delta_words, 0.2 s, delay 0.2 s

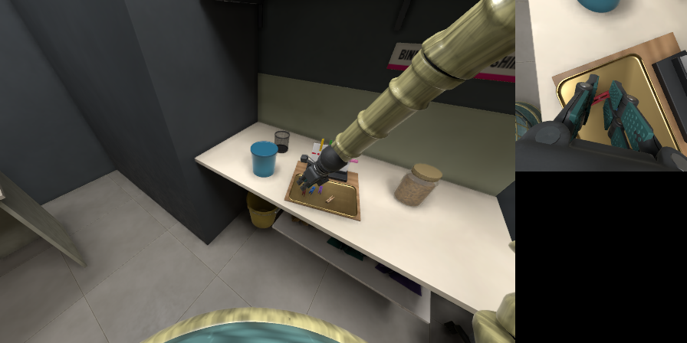R 204 547 581, -18 89 42, 86 -6 50, 20. Camera 622, 0 64 77, 100 0 0

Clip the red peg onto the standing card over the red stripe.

R left 2 down 2 near 3 tipaway 9 cw 33 tipleft 2
